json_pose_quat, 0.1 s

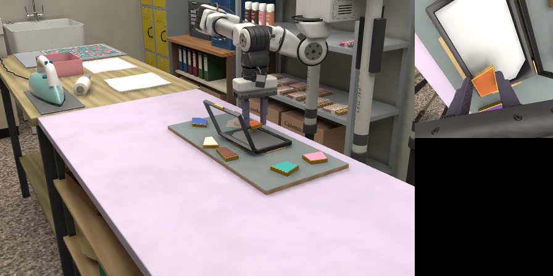R 597 281 49, 0 2 -100, 100 -8 0, 38. Camera 1140 1324 468, -33 -87 -37, -93 37 -3
{"arm": {"position": [0.597, 0.281, 0.049], "rotation": [0.009, -0.733, -0.680, -0.006], "gripper": 0.038}}

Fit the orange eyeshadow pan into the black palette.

{"arm": {"position": [0.597, 0.280, 0.047], "gripper": 0.036}}
